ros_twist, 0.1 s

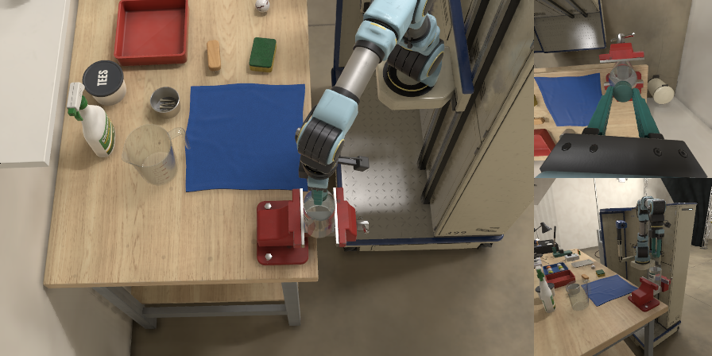R 581 -393 283, 0 0 -100, 99 -16 0, 33. Camera 1110 -425 1612, -39 -6 -92, 1 100 -6

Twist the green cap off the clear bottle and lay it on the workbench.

twist: {linear: {x: 0.002, y: -0.002, z: 0.004}, angular: {x: -0.01, y: 0.00, z: 1.94}}
gripper: {position: 0.000}
